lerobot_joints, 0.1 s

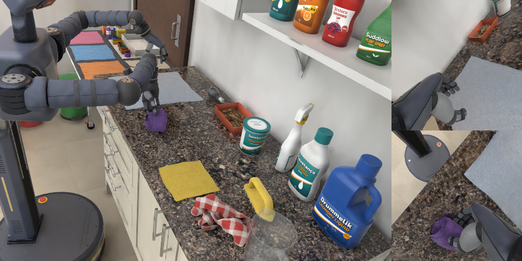R joints 89 -5 -92 73 81 -101 -34, 499 34 772, 31 -74 -59, -22 55 -81, 32, tips 15 23 124, 21 71 125, 4 70 125, -12 67 122, -28 69 110. L joints 91 81 -77 110 79 -69 26, 517 397 866, 0 0 -100, -100 8 0, 45, tips 15 -17 124, 21 -76 125, 4 -77 125, -13 -77 122, -28 -78 109. Torso joints 674. Base. Camera 434 -1147 1509, 18 81 -56, 98 -13 12
{"right_j1.pos": 89.5, "right_j2.pos": -5.5, "right_j3.pos": -92.2, "right_j4.pos": 73.4, "right_j5.pos": 80.6, "right_j6.pos": -101.5, "right_j7.pos": -34.4, "right_grip.pos": 34, "right_thumb_x.pos": 15.0, "right_thumb_y.pos": 23.1, "right_thumb_z.pos": 124.5, "right_index_x.pos": 21.2, "right_index_y.pos": 70.8, "right_index_z.pos": 124.8, "right_middle_x.pos": 4.0, "right_middle_y.pos": 69.7, "right_middle_z.pos": 124.8, "right_ring_x.pos": -12.4, "right_ring_y.pos": 67.0, "right_ring_z.pos": 121.7, "right_little_x.pos": -28.0, "right_little_y.pos": 68.5, "right_little_z.pos": 109.5, "left_j1.pos": 90.6, "left_j2.pos": 81.1, "left_j3.pos": -77.4, "left_j4.pos": 109.5, "left_j5.pos": 79.1, "left_j6.pos": -68.8, "left_j7.pos": 25.5, "left_grip.pos": 46, "left_thumb_x.pos": 15.3, "left_thumb_y.pos": -16.9, "left_thumb_z.pos": 124.1, "left_index_x.pos": 20.8, "left_index_y.pos": -76.4, "left_index_z.pos": 125.1, "left_middle_x.pos": 4.0, "left_middle_y.pos": -76.7, "left_middle_z.pos": 125.1, "left_ring_x.pos": -12.6, "left_ring_y.pos": -76.7, "left_ring_z.pos": 121.7, "left_little_x.pos": -28.0, "left_little_y.pos": -78.3, "left_little_z.pos": 109.2, "t1.pos": 674.1, "forward.pos": 0.0, "left.pos": 0.0, "turn_left.pos": 0.0}

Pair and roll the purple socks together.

{"right_j1.pos": 88.4, "right_j2.pos": -3.3, "right_j3.pos": -88.3, "right_j4.pos": 74.4, "right_j5.pos": 82.7, "right_j6.pos": -99.0, "right_j7.pos": -34.5, "right_grip.pos": 34, "right_thumb_x.pos": 15.1, "right_thumb_y.pos": 23.0, "right_thumb_z.pos": 124.5, "right_index_x.pos": 21.1, "right_index_y.pos": 71.2, "right_index_z.pos": 125.1, "right_middle_x.pos": 4.0, "right_middle_y.pos": 70.8, "right_middle_z.pos": 125.4, "right_ring_x.pos": -12.2, "right_ring_y.pos": 70.2, "right_ring_z.pos": 122.0, "right_little_x.pos": -27.5, "right_little_y.pos": 72.7, "right_little_z.pos": 108.9, "left_j1.pos": 90.6, "left_j2.pos": 81.1, "left_j3.pos": -77.4, "left_j4.pos": 109.5, "left_j5.pos": 79.0, "left_j6.pos": -68.9, "left_j7.pos": 25.6, "left_grip.pos": 46, "left_thumb_x.pos": 15.3, "left_thumb_y.pos": -17.1, "left_thumb_z.pos": 124.0, "left_index_x.pos": 21.0, "left_index_y.pos": -76.9, "left_index_z.pos": 124.9, "left_middle_x.pos": 4.0, "left_middle_y.pos": -76.8, "left_middle_z.pos": 125.1, "left_ring_x.pos": -12.5, "left_ring_y.pos": -76.8, "left_ring_z.pos": 121.4, "left_little_x.pos": -28.4, "left_little_y.pos": -77.5, "left_little_z.pos": 109.5, "t1.pos": 674.1, "forward.pos": 0.1, "left.pos": 0.0, "turn_left.pos": 0.0}
